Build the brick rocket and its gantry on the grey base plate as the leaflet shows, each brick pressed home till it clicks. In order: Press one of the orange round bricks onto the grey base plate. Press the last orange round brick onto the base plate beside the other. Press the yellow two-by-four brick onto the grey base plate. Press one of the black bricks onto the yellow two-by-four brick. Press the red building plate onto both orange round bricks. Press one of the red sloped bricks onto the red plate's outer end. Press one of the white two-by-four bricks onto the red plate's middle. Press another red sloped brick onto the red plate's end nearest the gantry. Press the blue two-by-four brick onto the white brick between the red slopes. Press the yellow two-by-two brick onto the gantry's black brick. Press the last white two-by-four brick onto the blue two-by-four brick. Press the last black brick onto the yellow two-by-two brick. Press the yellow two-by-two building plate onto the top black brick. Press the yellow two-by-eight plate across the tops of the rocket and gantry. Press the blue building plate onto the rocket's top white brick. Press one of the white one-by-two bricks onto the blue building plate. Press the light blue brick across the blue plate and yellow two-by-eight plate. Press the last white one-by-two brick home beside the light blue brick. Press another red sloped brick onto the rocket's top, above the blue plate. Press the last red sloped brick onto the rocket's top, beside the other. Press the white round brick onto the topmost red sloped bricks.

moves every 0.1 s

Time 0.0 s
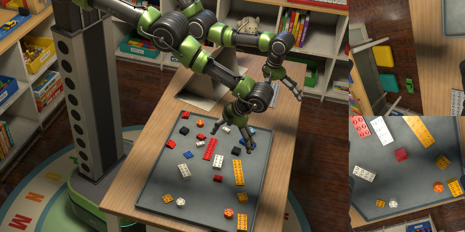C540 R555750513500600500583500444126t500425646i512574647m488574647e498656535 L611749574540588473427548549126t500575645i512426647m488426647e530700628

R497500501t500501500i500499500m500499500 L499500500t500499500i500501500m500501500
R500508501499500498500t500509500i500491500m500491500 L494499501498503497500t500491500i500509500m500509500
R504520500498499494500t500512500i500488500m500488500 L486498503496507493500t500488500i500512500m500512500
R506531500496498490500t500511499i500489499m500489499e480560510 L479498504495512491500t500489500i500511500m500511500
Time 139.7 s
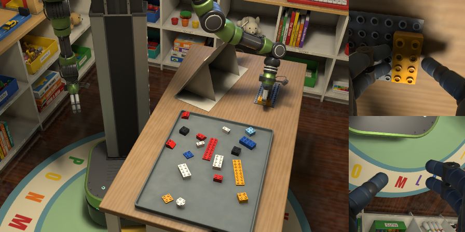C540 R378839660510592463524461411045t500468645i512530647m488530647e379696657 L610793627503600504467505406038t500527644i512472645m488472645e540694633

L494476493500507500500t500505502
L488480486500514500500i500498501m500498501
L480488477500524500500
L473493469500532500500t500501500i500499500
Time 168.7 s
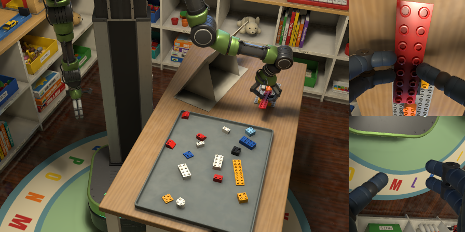C540 R383839649510592463524461411045t500468645i512530647m488530647e384696646 L605781611514599496409514538021t500519629i512481631m488481631e532699614

B497501500
B487505500
B473510500
B461515499
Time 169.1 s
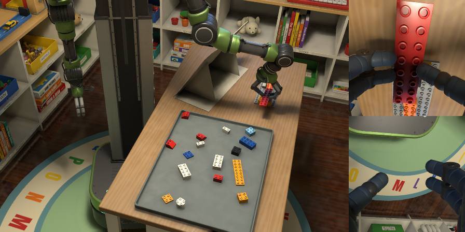C540 R386839656510592463524462411045t500468645i512530647m488530647e386696652 L608780617514599497409514538021t500519629i512481631m488481631e534699620

B452519499
B447521500
B446521500
B450520500
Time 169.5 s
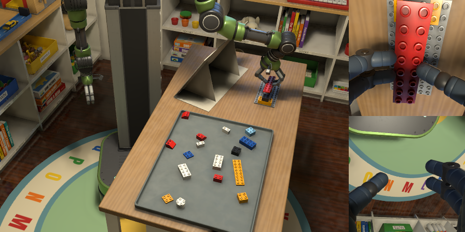C540 R394839682510592462524461411045t500468645i512530647m488530647e393696675 L616781643514599496409514538021t500519629i512481631m488481631e541699643

B457517500
B468513500
B481507499
B493502500
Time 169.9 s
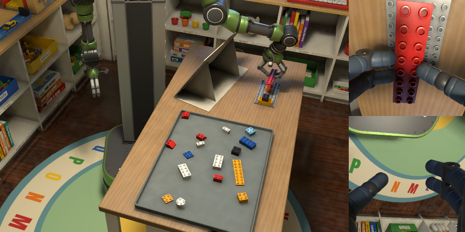C540 R398839694510592462524461411045t500468645i512530647m488530647e398696690 L620781655514599496409514538021t500519629i512481631m488481631e546699657

hold
hold
hold
hold
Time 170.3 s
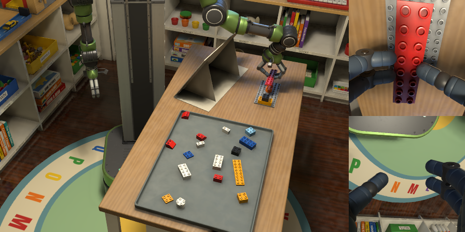C540 R398839693510592463524462411045t500468645i512530647m488530647e398696690 L619781654514599496409514538021t500519629i512481631m488481631e546699658

hold
hold
hold
hold
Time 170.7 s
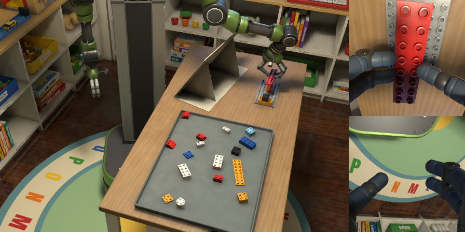C540 R398839694510592463524461411045t500468645i512530647m488530647e398696690 L620781655514599496409514538021t500519629i512481631m488481631e546699658

L500511498501498505500
L501521499502496510500
L501527500503496511500
L501527500502497509500
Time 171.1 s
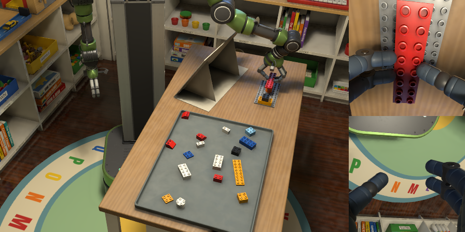C540 R398839693510592463524461411045t500468645i512530647m488530647e398696690 L620787654505600499407505535021t500519629i512481631m488481631e554696657

L500519500
L499510500
hold
hold
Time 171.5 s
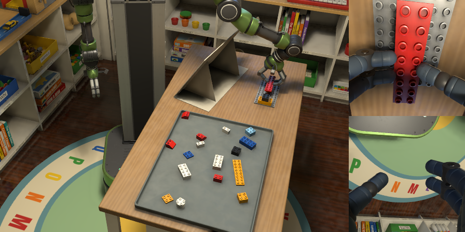C540 R398839693510592463524461411045t500468645i512530647m488530647e398696690 L620790654502600499406502534021t500519629i512481631m488481631e560694656

hold
hold
L500503499501500502500
L500504498501500504500
